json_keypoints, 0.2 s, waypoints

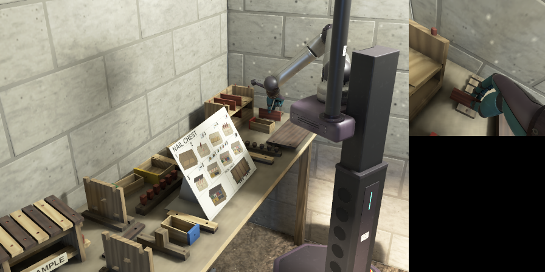R 585 -133 66, 21 2 -98, 42 -90 7, 3, tips 15 37 124, 24 55 126, 6 55 126, -10 41 58, -21 41 52. Base. Camera -1007 1295 930, 76 -49 -43, -55 -83 -3
{"arm": {"points": [558.8, -136.1, 183.6, 579.7, -123.0, 65.6, 589.4, -143.9, 67.2], "thumb": [14.9, 36.7, 124.3], "index": [23.9, 54.8, 125.7], "middle": [5.8, 54.9, 125.6], "ring": [-9.5, 41.1, 57.7], "little": [-21.4, 41.0, 52.4]}, "base": [0.0, 0.0, 0.000]}

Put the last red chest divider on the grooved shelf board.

{"arm": {"points": [559.4, -133.2, 240.8, 581.0, -121.5, 122.9, 589.4, -139.5, 124.4], "thumb": [17.1, 54.2, 118.4], "index": [21.9, 45.8, 122.7], "middle": [5.8, 45.9, 121.6], "ring": [-10.5, 42.1, 56.7], "little": [-21.4, 42.0, 51.4]}, "base": [0.0, -0.1, 0.000]}
